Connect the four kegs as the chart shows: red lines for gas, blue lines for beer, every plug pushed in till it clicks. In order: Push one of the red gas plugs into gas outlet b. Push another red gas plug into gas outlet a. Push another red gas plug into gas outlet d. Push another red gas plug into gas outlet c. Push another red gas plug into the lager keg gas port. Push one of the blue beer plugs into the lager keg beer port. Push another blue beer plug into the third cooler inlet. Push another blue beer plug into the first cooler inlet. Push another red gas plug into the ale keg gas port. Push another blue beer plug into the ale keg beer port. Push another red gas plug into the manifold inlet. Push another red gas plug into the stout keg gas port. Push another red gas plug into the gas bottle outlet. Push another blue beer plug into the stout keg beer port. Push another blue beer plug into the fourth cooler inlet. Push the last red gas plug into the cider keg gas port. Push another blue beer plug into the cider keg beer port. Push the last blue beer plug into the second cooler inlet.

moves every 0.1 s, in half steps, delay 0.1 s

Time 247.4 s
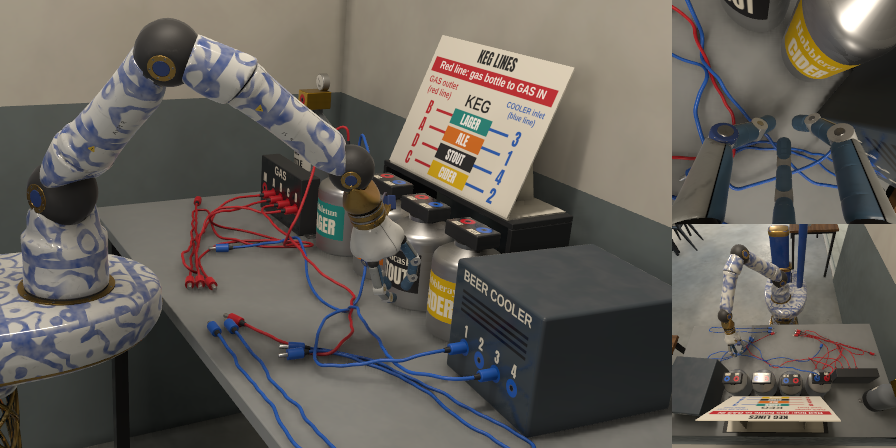C519 R535650599533590528567498425023t500481647i517509647m483510646e446550568

R445494620497448505500
R445494620499448504500e515506515
R445494620501448504500
R446494618504448503500
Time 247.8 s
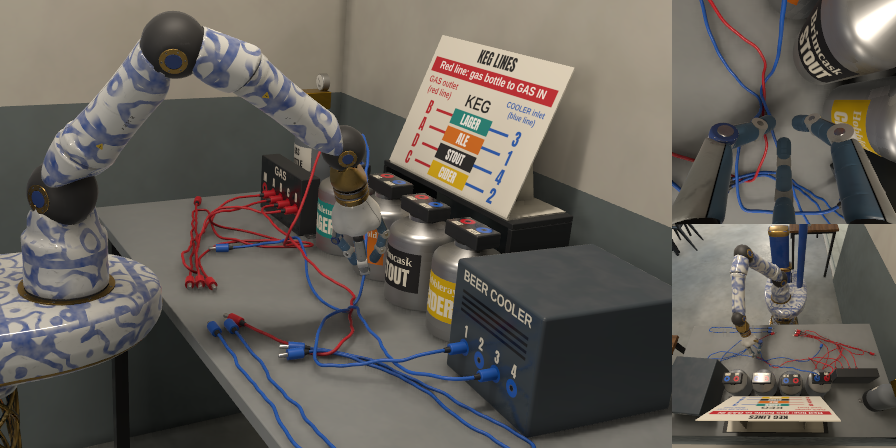C519 R523648624519592534589499454023t500481647i517509647m483510646e447549573

R448494618505450503500
R447494620506452501500
R445496620508454502500
R445496620508458500500e534524533
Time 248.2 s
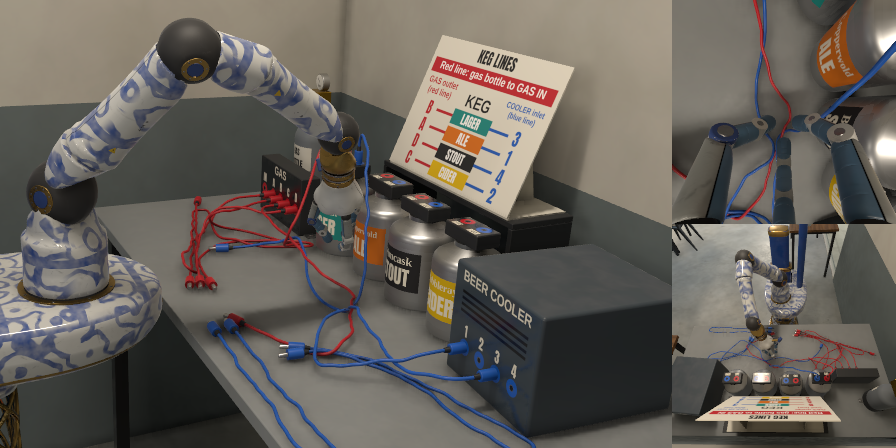C519 R511647650504591541599501489023t500481647i517509647m483510646e453551579

R446498618508464500500e533526539
R452508607508472500500
R462524588506480499500
R478532561504490499500
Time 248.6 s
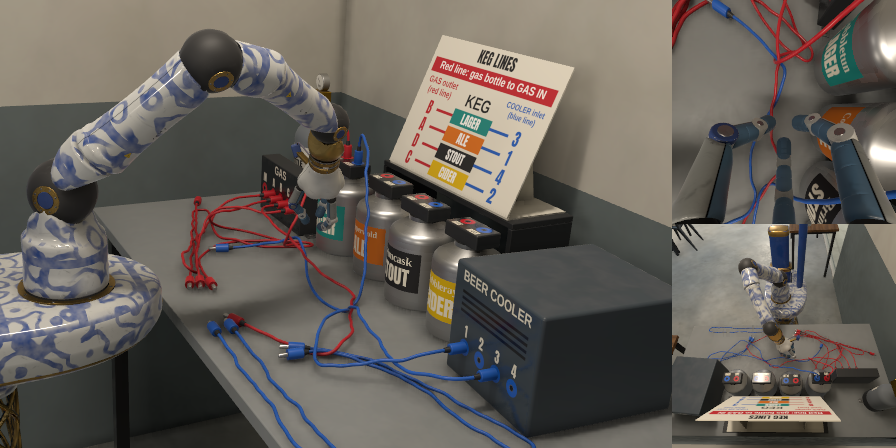C519 R500647674492589545599501516023t500481647i517509647m483510646e459556588

R489530534
R495522513
hold
hold
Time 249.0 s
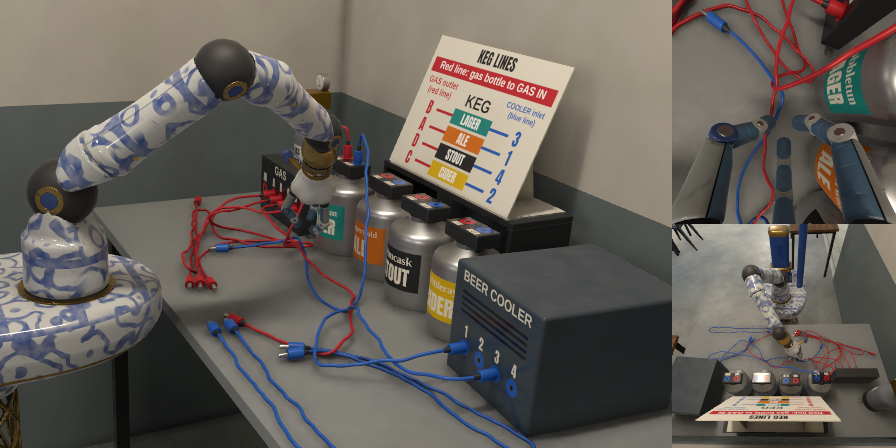C519 R496654683490588546598500520023t500481647i517509647m483510646e463560594

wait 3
R500498500
hold
R500498500
hold
hold
R501494486
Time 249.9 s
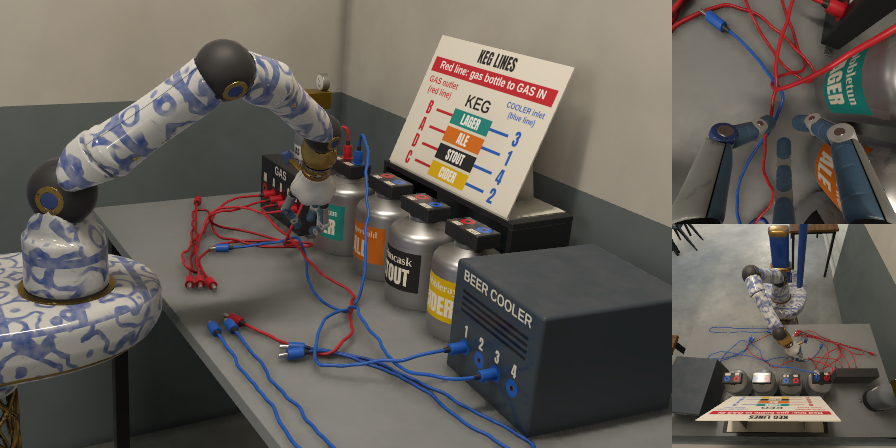C519 R496654683491588546598500520023t500481647i517509647m483510646e463560594

R505486466498500500500
R509474436494502499500
R511470415490504500500
R512488419490504500500
